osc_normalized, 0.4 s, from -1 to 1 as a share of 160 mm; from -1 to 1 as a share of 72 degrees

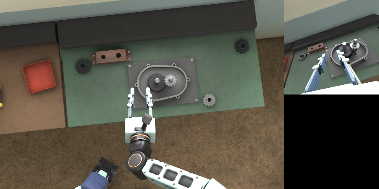R 448 178 110, 65 47 -59, 59 -81 0, 40. Camera 370 102 1427, 6 5 -100, 58 -82 -1

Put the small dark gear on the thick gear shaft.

[-0.180, 0.546, -0.125, 0.000, -0.006, -0.058, 0.42]
